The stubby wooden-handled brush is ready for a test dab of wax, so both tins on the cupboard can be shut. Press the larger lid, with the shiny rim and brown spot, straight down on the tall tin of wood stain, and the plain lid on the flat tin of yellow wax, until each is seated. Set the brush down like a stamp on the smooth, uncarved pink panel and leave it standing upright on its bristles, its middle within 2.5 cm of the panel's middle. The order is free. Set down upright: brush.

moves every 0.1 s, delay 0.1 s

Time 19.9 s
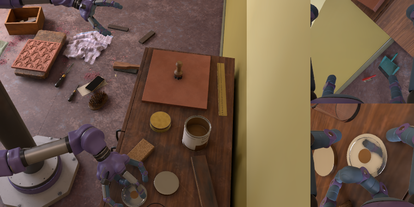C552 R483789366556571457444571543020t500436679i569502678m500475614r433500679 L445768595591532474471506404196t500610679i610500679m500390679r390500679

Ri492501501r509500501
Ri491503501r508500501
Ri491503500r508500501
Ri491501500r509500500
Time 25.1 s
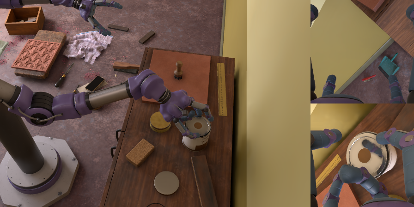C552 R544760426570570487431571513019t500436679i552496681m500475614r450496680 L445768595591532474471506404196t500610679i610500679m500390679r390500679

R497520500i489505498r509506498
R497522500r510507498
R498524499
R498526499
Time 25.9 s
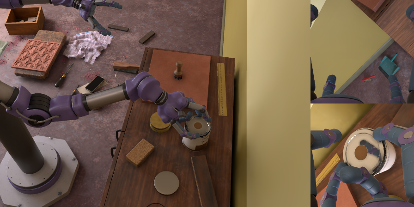C552 R542763427572568487433573513019t500436679i553485680m500475614r451486679 L445768595591532474471506404196t500610679i610500679m500390679r390500679

R502517498
R504508498
R506500497
R505494498
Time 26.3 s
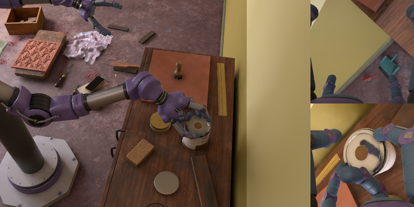C552 R543762426571569487432573513019t500436679i553489680m500475614r450489679 L445768595591532474471506404196t500610679i610500679m500390679r390500679

R503496498r510507498
Ri488503498r512503497
R500500500i488499497r512500497
Rr513500497
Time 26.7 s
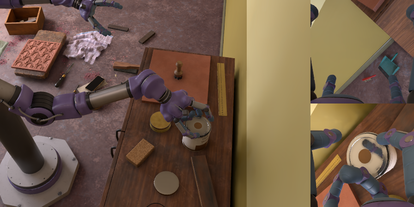C552 R544760426570571487431571513019t500436679i552498681m500475614r450498681 L445768595591532474471506404196t500610679i610500679m500390679r390500679

Ri510500501r490500501
Ri511501501r489501501
Ri512501501
Ri510501500r490501500
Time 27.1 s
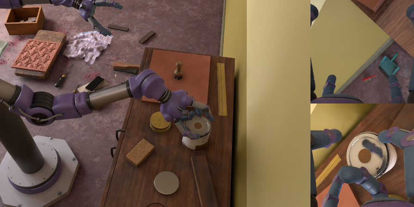C552 R544760426569571487430571513019t500436679i559498682m500475614r442498681 L445768595591532474471506404196t500610679i610500679m500390679r390500679

Ri506501498r493501499
R500500500i505501498r494501498
Ri503501498r496501498
Ri501501499
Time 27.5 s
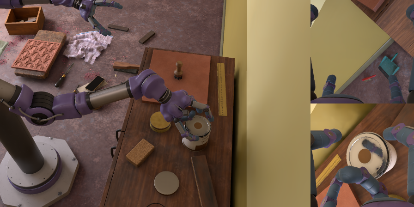C552 R544760426569571487430571513020t500435679i567499680m500475614r434499680 L445768595591532474471506404196t500610679i610500679m500390679r390500679

Ri500501499
hold
hold
R496493494
R491487486
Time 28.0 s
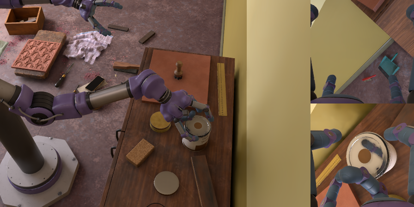C552 R544759425570571487430571513020t500435679i567500679m500475614r433500679 L445768595591532474471506404196t500610679i610500679m500390679r390500679

R485486476500501500500
R481490468
R477493462500501500500
R475495459
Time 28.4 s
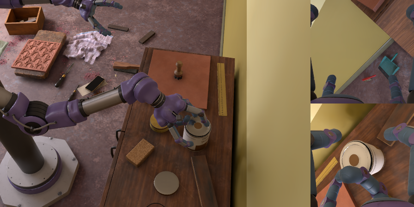C552 R537755415570570486431571513020t500435679i567500679m500475614r433500679 L445768595591532474471505404196t500610679i610500679m500390679r390500679

R474497458500502501500
R474500457500502501500
R475506458
R476514459500501500500
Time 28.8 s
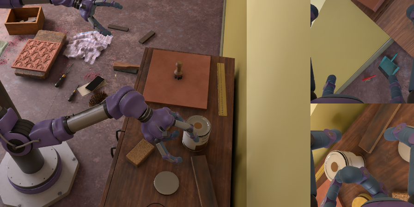C552 R525755395569571485431571515020t500435679i567500679m500475614r433500679 L445768595591532474471505404196t500610679i610500679m500390679r390500679

R478524463
R481532469
R485538476500501501500
R489541483
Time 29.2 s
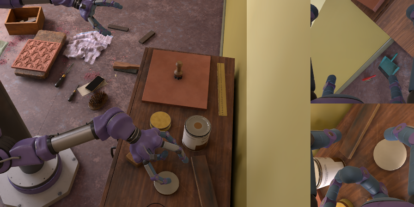C552 R517765382569571484431571515020t500435679i567500679m500475614r433500679 L445768595591532474471506404196t500610679i610500679m500390679r390500679

R493538488500501500500
R495532492
R497524495
R497517497
